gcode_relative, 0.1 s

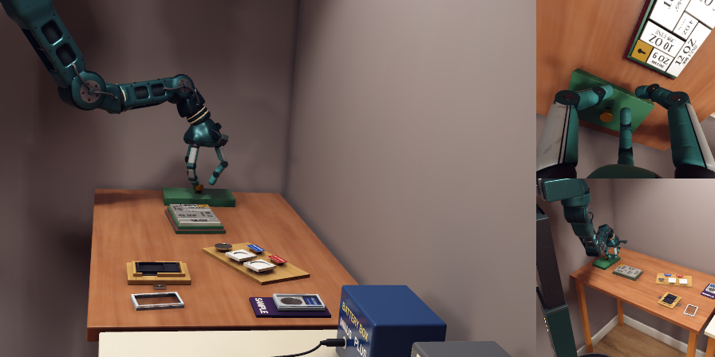R 412 384 938, -1 -2 -100, -92 -39 1, 37, tips 0 -30 151, 22 13 151, -22 13 151. Base. Camera 1061 -1528 1393, -23 95 -21, 96 25 7

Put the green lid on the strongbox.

G91 G1 X-7.0 Y15.2 Z-0.7 A0.2 B0.2 C3.1 S43.9
